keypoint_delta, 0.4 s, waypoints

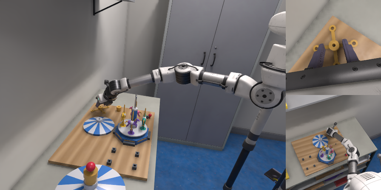R -195 554 987, -42 77 48, 75 0 66, 42. Base. Camera 611, 5 42 91, 99 -12 0

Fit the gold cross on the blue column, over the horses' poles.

R493519508500501501500501501 B500500500
